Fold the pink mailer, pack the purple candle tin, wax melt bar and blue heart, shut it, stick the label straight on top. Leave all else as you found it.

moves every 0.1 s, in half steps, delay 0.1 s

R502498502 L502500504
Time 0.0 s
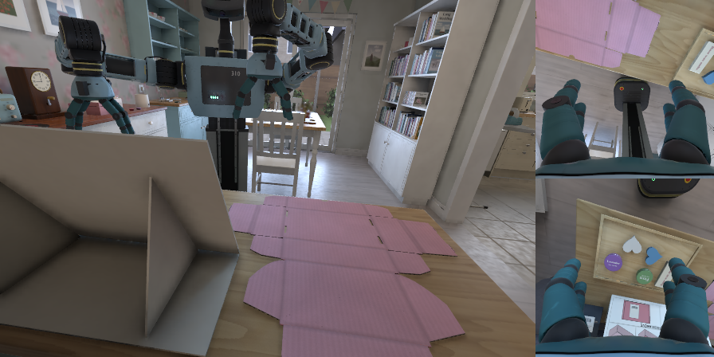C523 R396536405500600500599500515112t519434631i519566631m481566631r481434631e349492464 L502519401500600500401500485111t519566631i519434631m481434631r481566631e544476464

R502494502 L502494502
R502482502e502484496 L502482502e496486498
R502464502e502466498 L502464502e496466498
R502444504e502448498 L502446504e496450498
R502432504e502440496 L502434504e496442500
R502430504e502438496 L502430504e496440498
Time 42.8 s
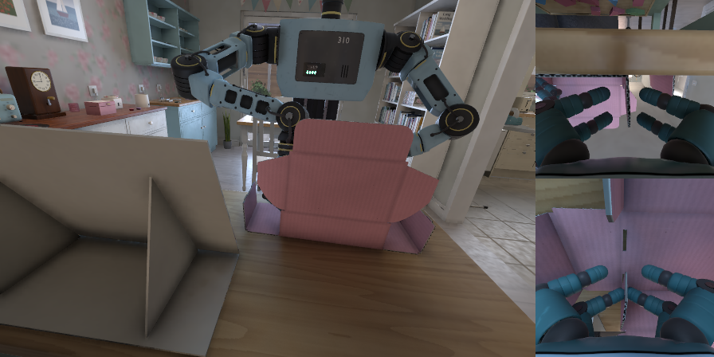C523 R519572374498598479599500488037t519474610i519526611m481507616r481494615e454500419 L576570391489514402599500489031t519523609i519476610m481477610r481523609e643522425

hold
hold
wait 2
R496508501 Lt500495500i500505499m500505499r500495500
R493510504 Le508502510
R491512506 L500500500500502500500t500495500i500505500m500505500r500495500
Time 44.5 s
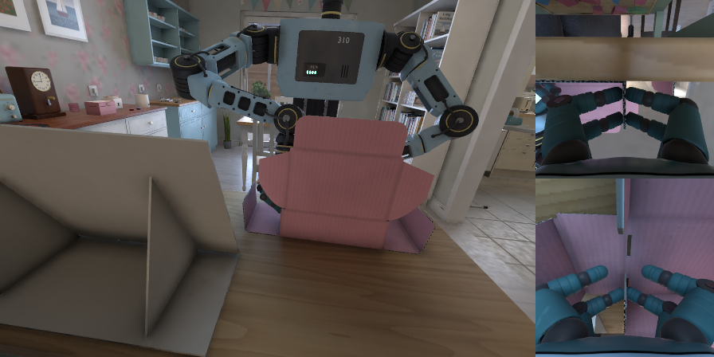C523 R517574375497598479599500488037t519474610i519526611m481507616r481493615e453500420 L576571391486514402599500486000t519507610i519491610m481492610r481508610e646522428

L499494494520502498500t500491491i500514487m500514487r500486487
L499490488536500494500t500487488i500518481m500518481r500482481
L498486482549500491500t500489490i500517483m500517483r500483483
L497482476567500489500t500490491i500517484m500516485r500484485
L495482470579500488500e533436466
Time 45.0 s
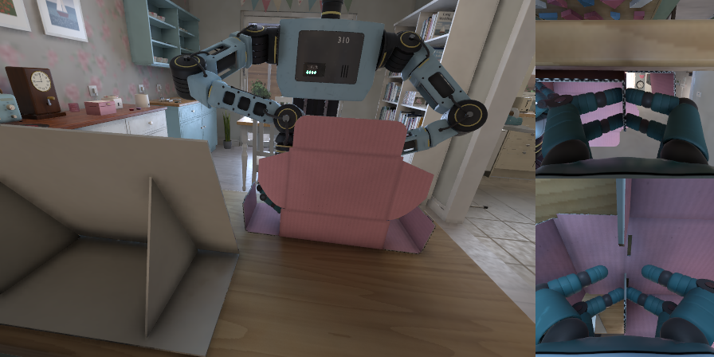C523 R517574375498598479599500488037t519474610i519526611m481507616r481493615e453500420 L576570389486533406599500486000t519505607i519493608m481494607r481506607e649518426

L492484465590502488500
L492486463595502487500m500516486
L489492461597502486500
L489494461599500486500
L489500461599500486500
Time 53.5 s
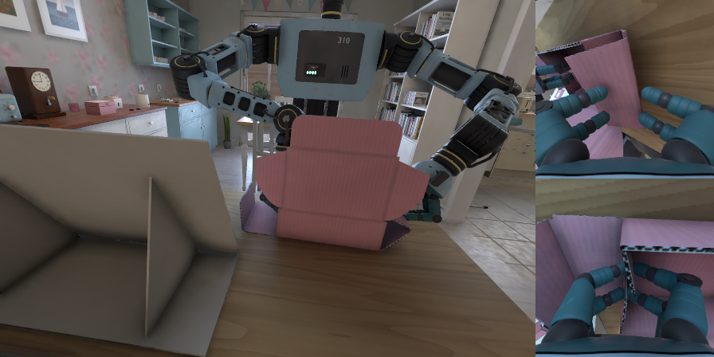C523 R517574375497598479599500488000t518502624i519515618m481507617r481493616e453500420 L577563363439579492575554461036t519526611i519473611m481473611r481525610e660501422

L441502503470456486500r500501501
L454510498481452482500
L471524498481464480500
L486538501474480475500r500502502
L495550507470494476500
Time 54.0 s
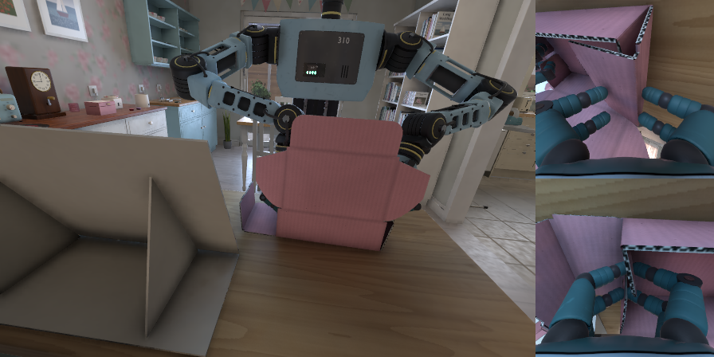C523 R517574375497598479599500488000t518503624i519515618m481507617r481493616e453500420 L567564363454580462588538473036t519526611i519473611m481474610r481525610e657505422

L500556510472498476500
L502552508479496478500
L506556507489492478500
L507562505493488477500r500499499
R502500498 L502502498500500502500m500499501
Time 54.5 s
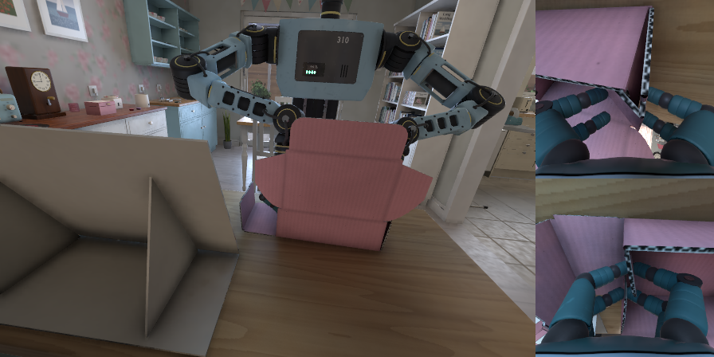C523 R517574375497598479599500488000t518503624i519515619m481507617r481493616e453500420 L566568363465578448593523471036t519527611i519474610m481474610r481528612e653510422

hold
L503500495499506506500i500498502r500498498
Lt500499499i500499502
hold
Lt500499499
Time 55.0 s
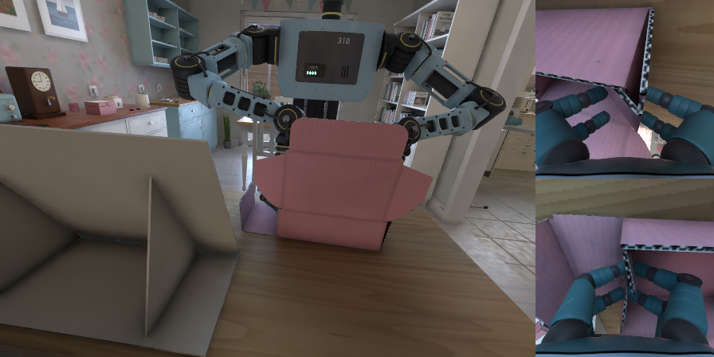C523 R517574375497598479599500488000t518503624i519515619m481507617r481493616e453500420 L566568363464578449593525472037t519527611i519473611m481473611r481527611e654510423

L500502500
L498502500500502500500r500498498
L496502499507504503500
L494508499i500501500
L494526501499502496500t500499499
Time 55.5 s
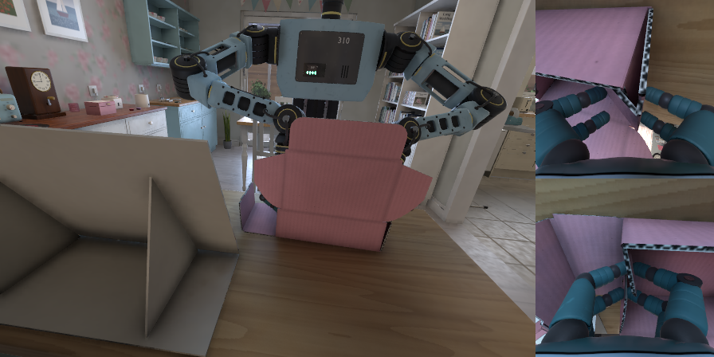C523 R517574375497598479599500488000t518502624i519515619m481507617r481493616e453500420 L566568363462578451592526471038t519527611i519472612m481473611r481526611e654510422

L497540505491500488500i500501499
L497548505490496484500i500501499
L499554504493492479500
L499562504495488479500r500499499
R500502498 L500502498500500502500i500500501m500501500
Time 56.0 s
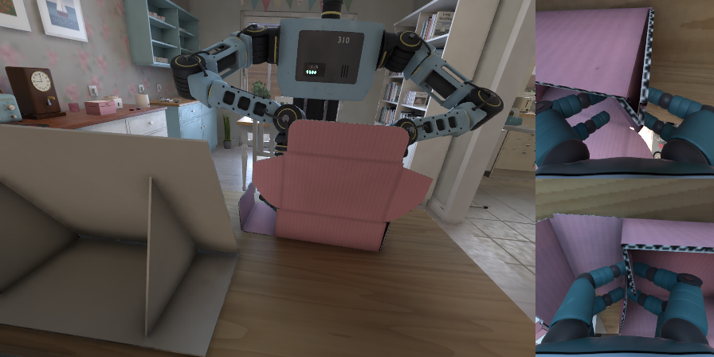C523 R517574375497598479599500488000t518503624i519515619m481507617r481493616e453500420 L565569363466578448593521471035t519526610i519474610m481473611r481526610e652511422

Lm500501499
L501500496499506506500r500498498
Li500500501
L498502498t500499499
R500500500500500500500
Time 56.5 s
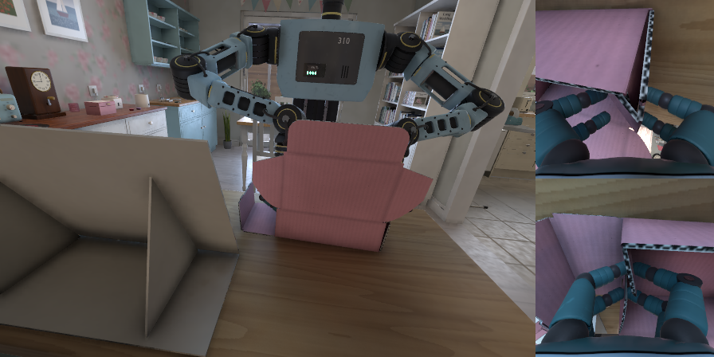C523 R517574375497598479599500488000t518503624i519515619m481507617r481493616e453500420 L565569363464578449593523471037t519526611i519473611m481474610r481526610e653511422

R500500500
L498508502
R498500500 L497516503497502497500r500499499
R498500498 L497524503
L497532505499504496500i500501499
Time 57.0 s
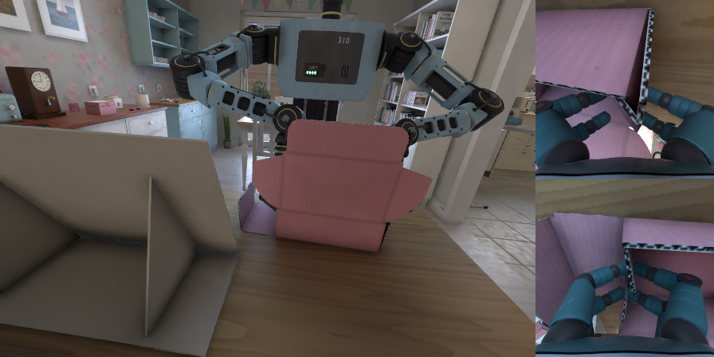C523 R517574375497598479599501488000t518503624i519515619m481507617r481493616e453500420 L565569362464578448593523470036t519526610i519473611m481474610r481526610e653511422

R495500497 L497538505499502494500
R491500498 L497540505498500492500
R489500496 L497542505498496490500i500501500
R489500496 L497544505499494486500
R500502498 L498500498500500500500i500501500r500499499
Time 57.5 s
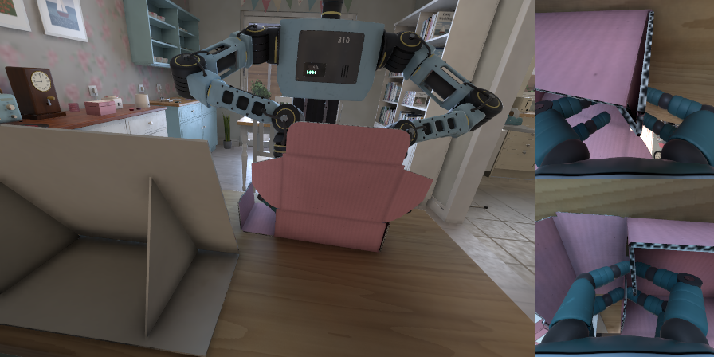C523 R516574375497598479599501488000t518503624i519515619m481507617r481493616e452500420 L565570363466578448593521471035t519526610i519474610m481474610r481526610e652512422

L498500498500500500500
L497500497498502502500t500499499
R500500500500500500500 Li500502499
Li500503498
hold
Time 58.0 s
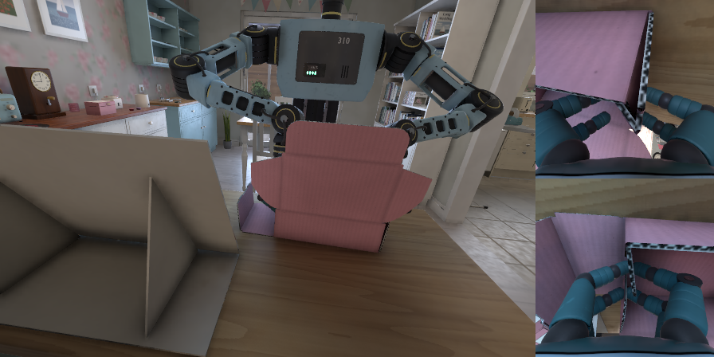C523 R516574374497598479599501488000t518503624i519515619m481507617r481493616e452500420 L565570362465578449593523470036t519526610i519473611m481474610r481526610e652512422

Lr500498499
L497502503500502498500
L493502504500504500500
L491504504t500498499i500504498
L493508504500502498500i500504497
L495510503499500496500
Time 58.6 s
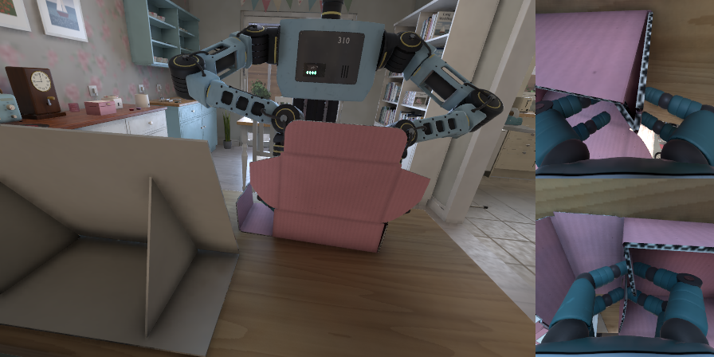C523 R516574374497598479599501489000t518503624i519515619m481507617r481493616e452500421 L564570362464578449592523469036t519526610i519473611m481474610r481526610e652512422

L497512503499500494500
L497512503i500504497r500498498
L497512503499500496500
Li500504497
Lr500497498
hold
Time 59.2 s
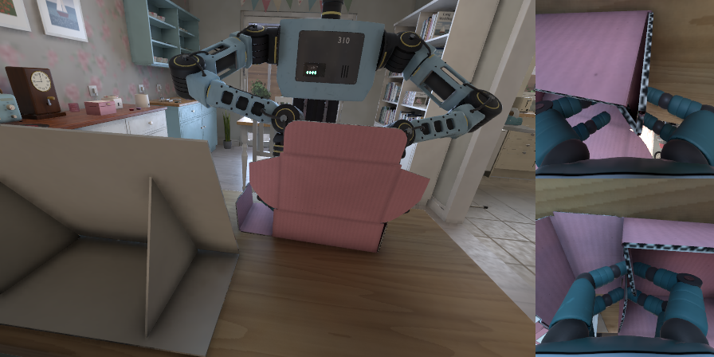C523 R516574374497598479599501489000t518503624i519515619m481507617r481493616e452500420 L564570362465578448593522470036t519526610i519474610m481474610r481526610e651512422

Li500504497
L497510503t501498499
L498500498486502501500t501498498
L498488492472504504500i500505496
L498486490462504504500
L498488490462502504500t500498498
L498492492466500504500
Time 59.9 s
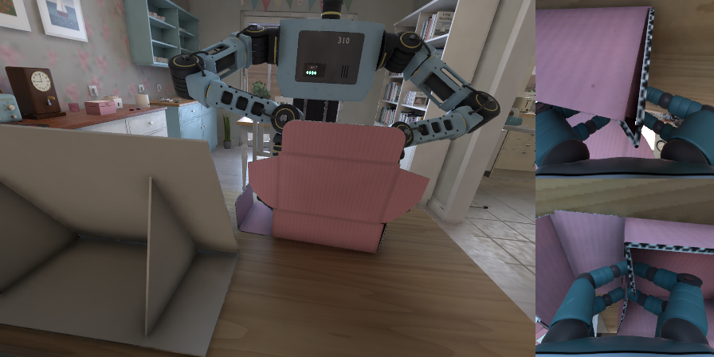C523 R516574374497598479599501489000t518503624i519515619m481507617r481493616e452500421 L563568361462571440592520466035t519526610i519474610m481474610r481526611e652513424

L499498496470500505500r500497497
L499504496478498501500
L500512498t500498498r500497497
R500500502 L500514498492494494500
R498500502 L500516500498490490500t499498498i500504497
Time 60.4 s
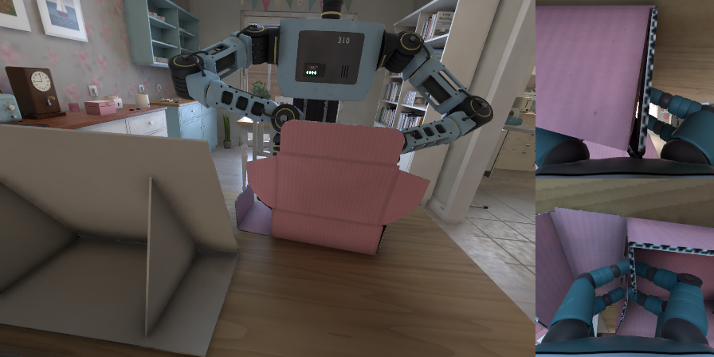C523 R516574374497598479599501488000t518503624i519515619m481507617r481493616e452500421 L563568360461560430592517464034t519526610i519475609m481474610r481526610e652517428

R497500503 L500516500499488488500
L500518500501488487500
R496500501 L500520500501488485500i500503499
R494500501 L500524500501488485500t500497498
L502524500499490488500i500502500
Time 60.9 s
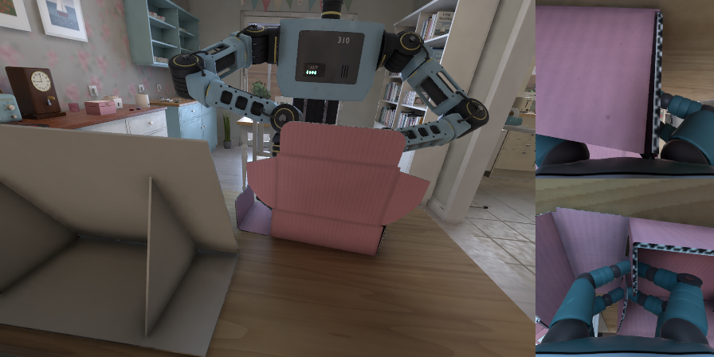C523 R515574374497598479599501488000t518503624i519516619m481507617r481493616e452500421 L563569360469563429595512470034t518526611i519476608m481474610r481526610e649519427

L502522500500492490500
Li500501501
Lt500496497i500500502
Li500500503
Li500499504
hold
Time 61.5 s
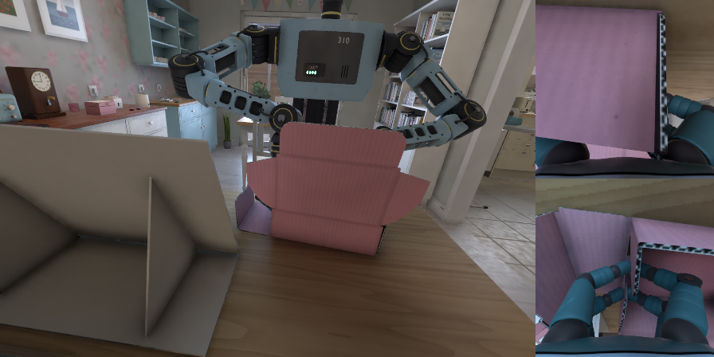C523 R515574374497598479599501488000t518503624i519516619m481507617r481493616e451500421 L563569360472564428596510472035t518526610i519475609m481474610r481525610e648520427

L498508502499504496500i500499504
L497496503502512500500t500496497r500497498
L497492503505518503500i500500502
L498492500507518505500t501496497
L500492498508516506500r500498499
L501494496510514508500t500498499i500503499r500499500
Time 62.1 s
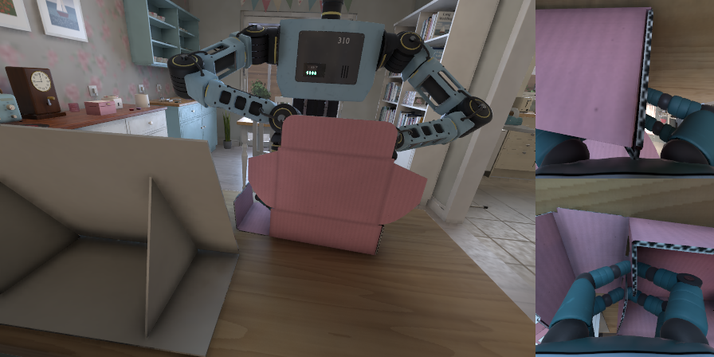C523 R514574374497598479599501488000t518503623i519515619m481507617r481493616e451500421 L563568360465566433593513465034t519524608i519473612m481474610r481524608e650517426

L503496497508510508500t500499500
L502496498505506505500i500503498r500501501
Lt500500501
Li500502498
Lt500501501r500501501
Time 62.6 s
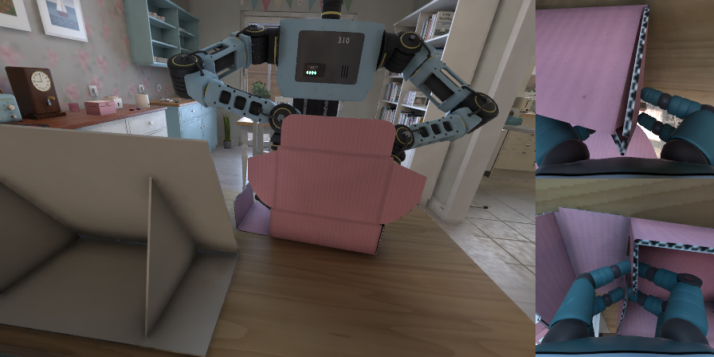C523 R514574374497598479599501488000t518503623i519516619m481507617r481493616e451500421 L563568359459567438590518460033t519524609i519475611m481474610r481524609e653514425

Lr500501501
Li500499500m500505504r500499500
L500500502i500496503r500499499
Li500495504m500505504
Lm500504504
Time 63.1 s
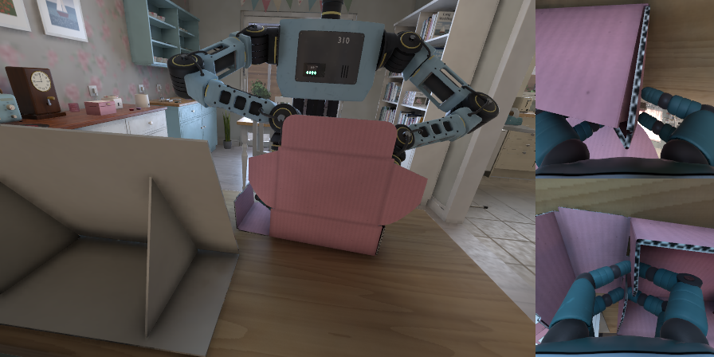C523 R514574374497598479599501488000t518503623i519516619m481507617r481493616e451500421 L563568359459567438590518460037t519525610i519472612m481478614r481525609e653514425

Li500500504m500502504
Li500504504m500500504
Li500505504m500497504
Li500505504m500496504
hold
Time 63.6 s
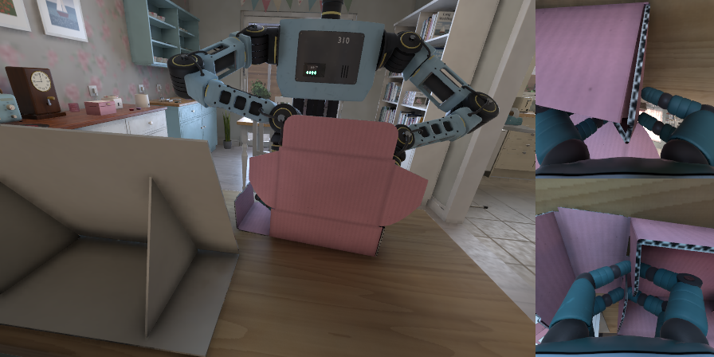C523 R514574374497598479599501488000t518503623i519516619m481507617r481493616e451500421 L563568359459567438590518460036t519525610i519473618m481478619r481525609e653514425

hold
hold
hold
Li500494500m500506503
Li500485502m500495503
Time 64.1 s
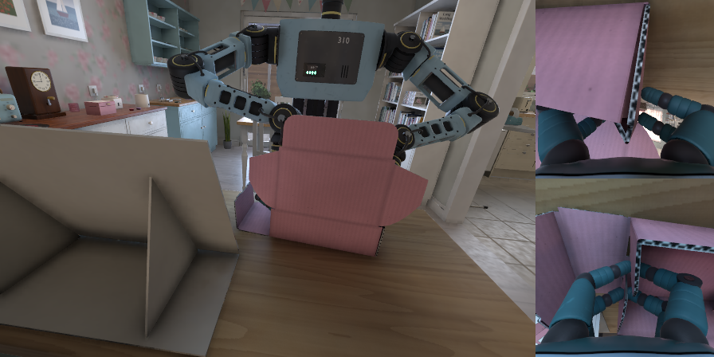C523 R514574374497598479599501488000t518503623i519516619m481507617r481493616e451500421 L563568359459567438590518460034t519525610i519475620m481476622r481525609e653514425

Li500485502m500492503
Li500487502m500489503
Li500490502m500492503
Li500492501m500494502
Li500493501m500494502
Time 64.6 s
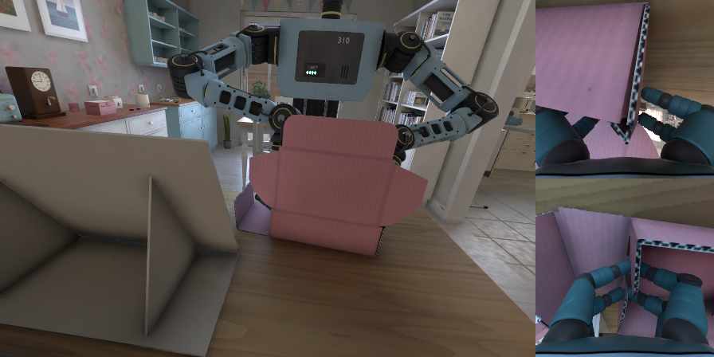C523 R514574374497598479599501488000t518503623i519516619m481507617r481493616e451500421 L563568359459567438590518460054t519525610i519455623m481467627r481525609e653514425

Li500494501m500494502
Li500499503m500495502
Li500503504m500495502
Li500505504m500495502
Li500505504m500494501
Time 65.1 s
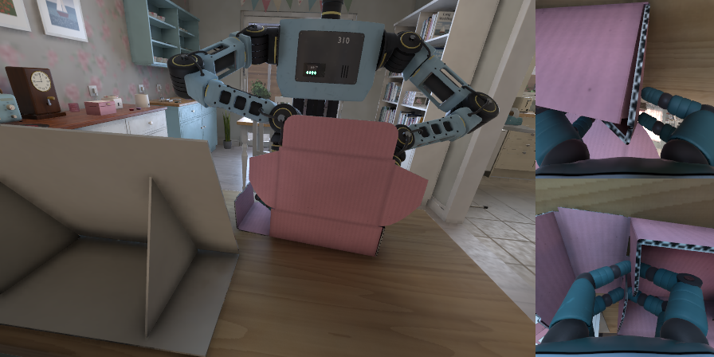C523 R514574374497598479599501488000t518503623i519516619m481507617r481493616e451500421 L563568359459567438590518460057t519525610i519451626m481459629r481525609e653514425

Lm500494501
Li500503501m500494501
Li500501498
L500500500i500495496
L498506500506502499500i500495496
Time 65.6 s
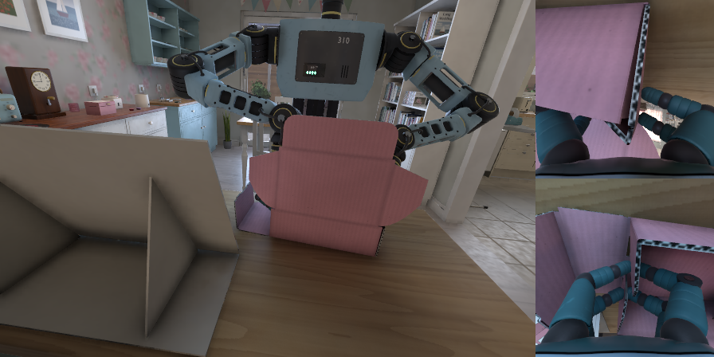C523 R514574374497598479599501488000t518503623i519516619m481507617r481493616e451500421 L563568359459567438590518460056t519525610i519453628m481451631r481525609e653514425

L496512499512502497500
L495518497516504496500i500502500
L493522497518504496500i500505501
L496524499515502495500i500508502
L496524499511500493500i500508503
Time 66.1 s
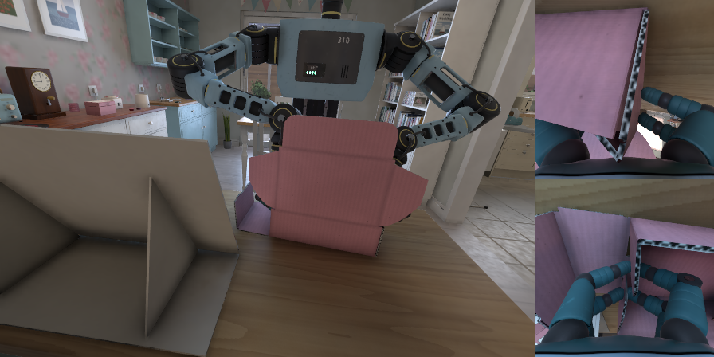C523 R514574374497598479599501488000t518503623i519516619m481507617r481493616e451500421 L562571359460572444590520460058t519525609i519451625m481451631r481524609e652513423

L496520501506496492500i500507503
L496518501502494491500i500503502
L496518501500494492500i500498500
L496520499498492490500
L494520499498492490500i500494497
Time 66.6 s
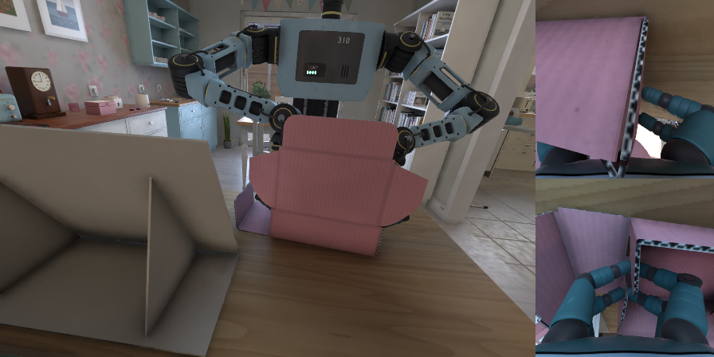C523 R515574374497598479599501488000t518503623i519516619m481507617r481493616e451500421 L563573359464577447591517463053t519525609i519456628m481451631r481524609e649514421

L494522499496490491500i500496498
hold
hold
hold
hold
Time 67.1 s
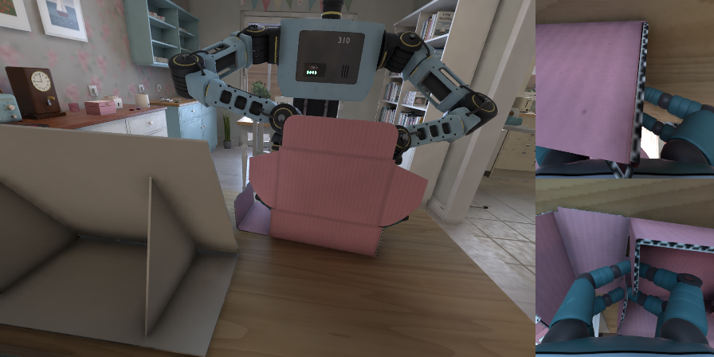C523 R515574374497598479599501488000t518503623i519516619m481507617r481493616e451500421 L563574359470580448593513466057t519525609i519451626m481451631r481524609e647514419

L493518497492496500500
hold
L493518497487494499500
L493516497485492497500e489514507
L493516497483490496500
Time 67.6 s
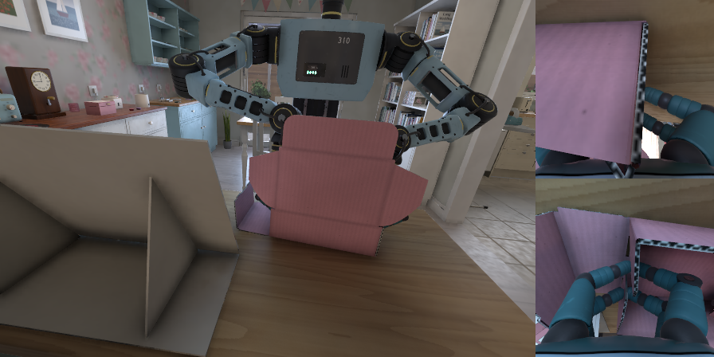C523 R515574374497598479599501488000t518503623i519516619m481507617r481493616e451500421 L563574359470580448593512466057t519525609i519451626m481451631r481524609e647514419

L493516495481490496500
L495516495479490497500
L495516497479490499500
hold
hold
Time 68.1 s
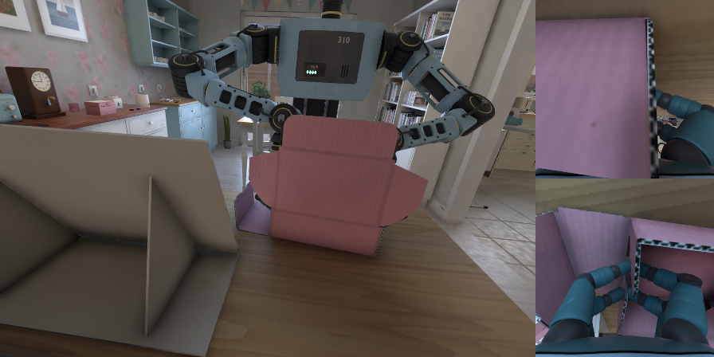C523 R514574374497598479599501488000t518503623i519516619m481507617r481493616e451499421 L563574358475578442595508468058t519525609i519451626m481451631r481525609e645515419

L498516498488496501500
hold
hold
hold
hold
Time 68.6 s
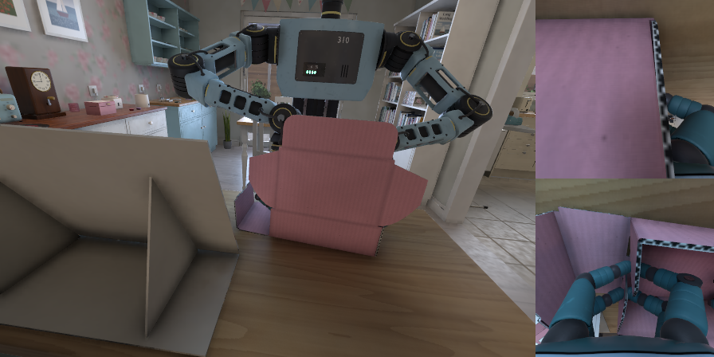C523 R514574375497598479599501488000t518503623i519516619m481507617r481493616e451499421 L562574358477577440595505470058t519525609i519451626m481451631r481525609e644516419

hold
hold
hold
hold
hold
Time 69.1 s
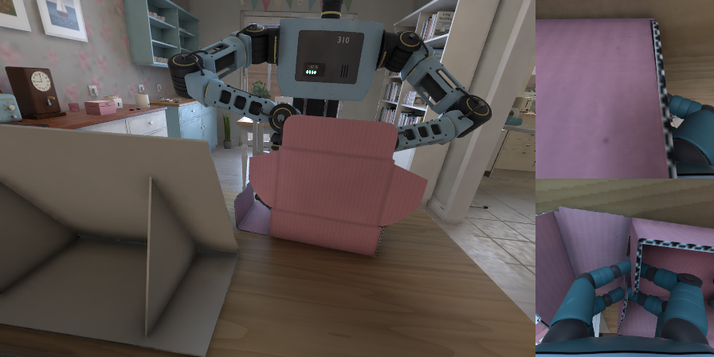C523 R514574375497598479599501488000t518503623i519516619m481507617r481493616e451499421 L562574358477577440595505471058t519525609i519451626m481451631r481525609e644516419

hold
hold
Li500512494m500506499
L498514500493502506500i500522486m500512488
Lm500513486
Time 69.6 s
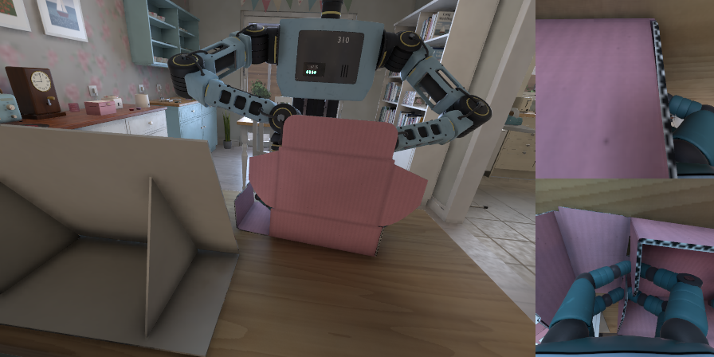C523 R514574375497598479599501488000t518503623i519516619m481507617r481493616e451499421 L562574358477577440595505471051t519525609i519457623m481454630r481525609e644516419

L498512500495504507500i500513489m500516483
Li500504495m500512487
Li500502497m500509491
L498512500495504507500m500503496
Lt500498499i500503499m500503500r500496499
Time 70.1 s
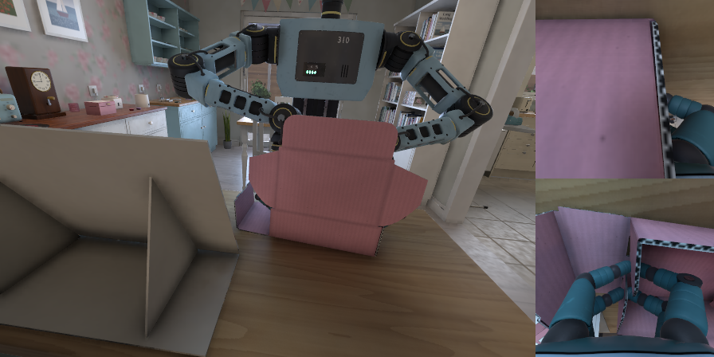C523 R514574375497598479599501488000t519503623i519516619m481507617r481493616e451499421 L562574358476577441595506470035t519525610i519474611m481473611r481525609e644516419

L498512500495504507500t500493496i500510495m500509497r500489495
Lt500492496i500512495m500511496r500487494
L496512501497504507500t500494498i500506498m500506498r500491496
L495514503501504506500t500497499i500499501m500499501r500494498
L495516503503506505500t500499500i500495503m500495503r500496499
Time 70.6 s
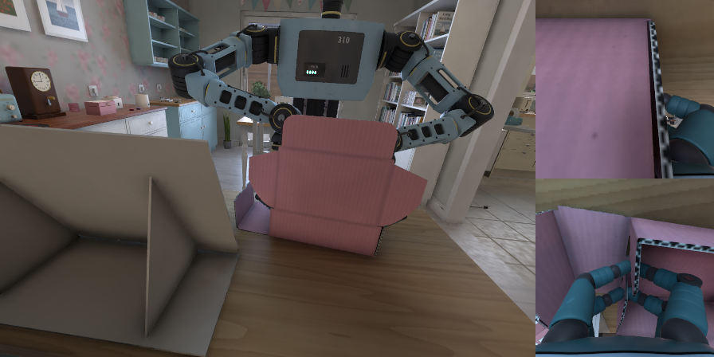C523 R515574375497598479599501488000t519503623i519516619m481507617r481493616e451499421 L563574358475578442595508470024t519523609i519482607m481482608r481523609e645515419

L495518503505506505500i500495502m500494503r500497499
L495520503507504503500t500499500i500495502m500495502r500498500
L497520503507504503500m500496501
Lt500499500i500497501m500497501r500498500
L496518501m500497501
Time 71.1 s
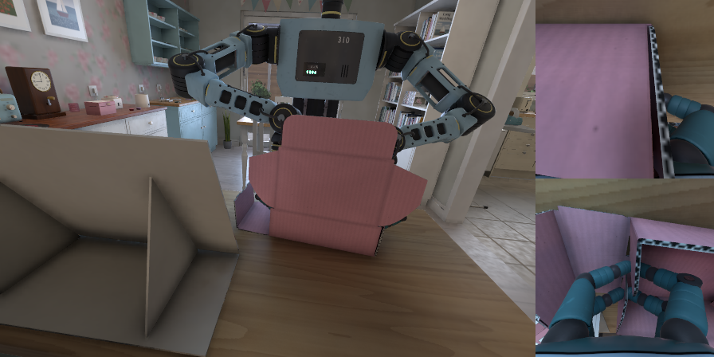C523 R515574375497598479599501488000t519503623i519516619m481507617r481493616e451499421 L563575359474581447595510469032t519525610i519476610m481475611r481525609e645515418

Lt500499500
hold
Lt500498499m500501500r500497499
Li500502499m500502499r500495498
L496512499t500496498i500504498m500504498r500494497
L498502498t500494497i500507497m500507497r500491496
L500492498t500493497i500508497m500508497r500489495
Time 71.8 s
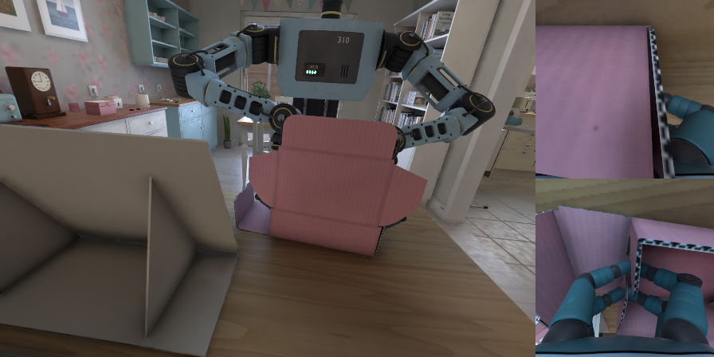C523 R514574375497598479599501488000t519503623i519516619m481507617r481493616e451499421 L563575359475582448595510469032t519525610i519476610m481475611r481525609e644514418

L503490497t500491496i500507496m500507496r500487495
L504490499494500501500t500491496m500505496r500486494
L506492501493498497500t500491496i500504498r500486494
L507496503494496493500t500493498i500504499m500502498
L507498503494494493500t500495499i500505499m500502499r500492497
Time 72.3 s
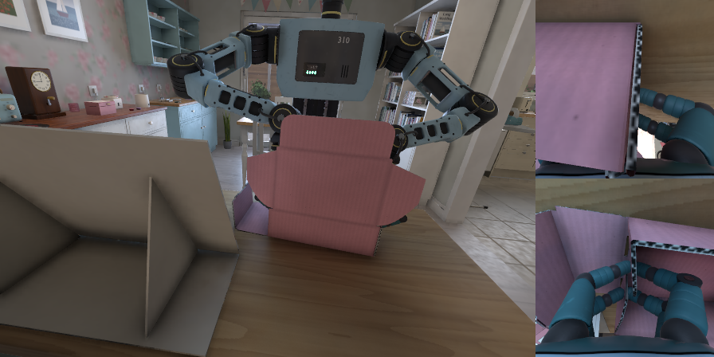C523 R514574374497598479599501488000t519503623i519515619m481507617r481493616e451499421 L564574358475581447595509469015t519516607i519484606m481484606r481515607e645514418

L504498501496494491500t500496499i500505499m500503499r500492497
L504498501496492491500t500496499m500503499
L506500501496492491500t500496499i500504499m500503499r500493496
L506500501496492491500t500496499m500503499r500493496
L506500501494494491500i500504500r500493497
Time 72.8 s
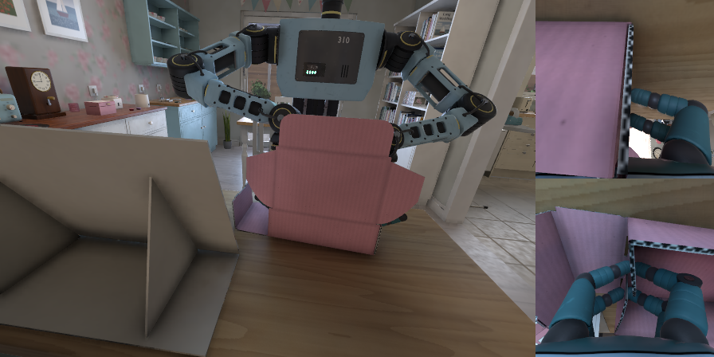C523 R514574374497598479599501488000t518503623i519515619m481507617r481493616e451499421 L565574358482582445596503474006t519511606i519489606m481488605r481510607e644515418

L504498501496496493500t500497500i500504499m500503499
hold
L502500500497498497500i500505498m500504498r500494496
hold
Lm500504497
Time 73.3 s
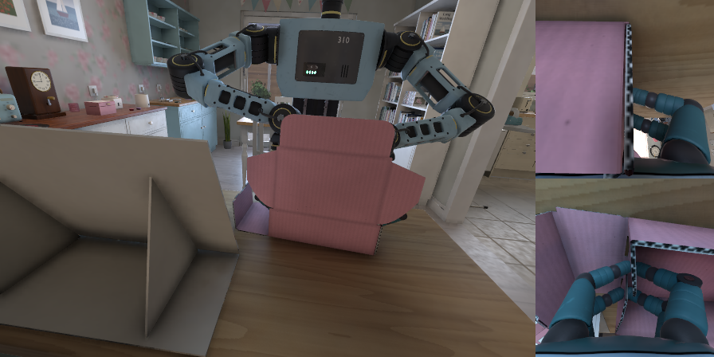C523 R514574374497598479599501488000t518503623i519515619m481507617r481493616e451499421 L566574358486581444597500475005t519509607i519488607m481488605r481509608e643515417

hold
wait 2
L500508502498498498500m500505496
L500516502497496497500i500505498
L500526502497496495500
L500530502497496495500
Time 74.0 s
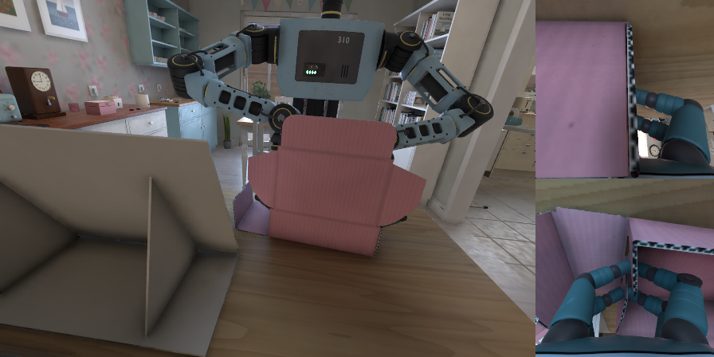C523 R514574374497598479599501488000t518503623i519516619m481507617r481493616e451499421 L566575357487581443597499476005t519509607i519488607m481488605r481509608e643515417

L498530502497496495500
Lt500498498i500505497m500503499
L500526502
hold
hold
